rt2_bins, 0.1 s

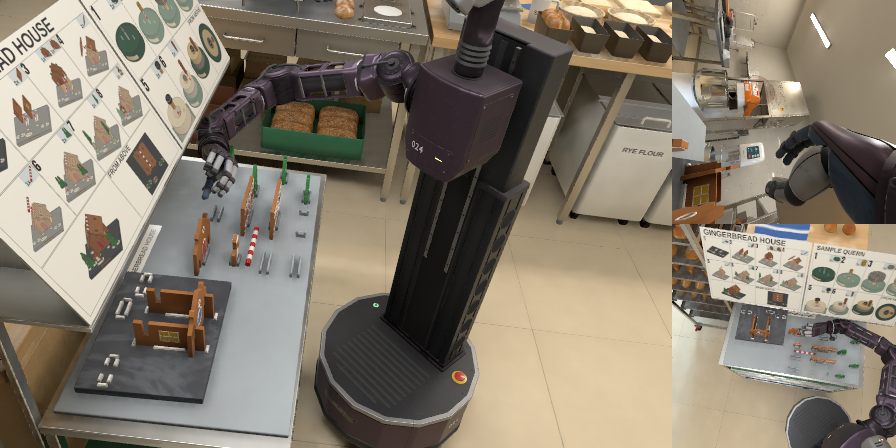R 566 -173 181, 77 53 -36, -21 74 63, 28, tips 12 19 105, 20 60 105, 6 59 105, -8 34 56, -18 33 50. Base. Camera 1032 601 855, -57 -53 -63, -74 66 11

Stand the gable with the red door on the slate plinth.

0 127 125 127 124 124 131 165 128 128 128 128 128 128 128 128 128 128 128 128 128 128 128 128 128 128
